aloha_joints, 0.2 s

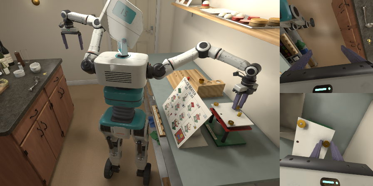R joints 137 55 69 70 59 81 -155, -15 -752 185, 0 0 -100, 46 -89 0, 37. L joints 138 -9 93 85 43 98 101, 329 502 383, 0 0 -100, 0 100 0, 128. Torso joints 394. Base. Camera -906 -289 835, 81 15 -56, 18 -98 -1
[2.407, -0.150, 1.623, 1.489, 0.749, 1.706, 1.766, 1.00, 2.399, 0.963, 1.204, 1.227, 1.035, 1.410, -2.708, 0.29, 0.394, 0.000, 0.000, 0.000]

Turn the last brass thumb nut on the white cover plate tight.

[2.407, -0.150, 1.623, 1.489, 0.749, 1.706, 1.766, 1.00, 2.399, 0.963, 1.204, 1.227, 1.035, 1.411, -2.707, 0.00, 0.394, 0.000, 0.000, 0.000]
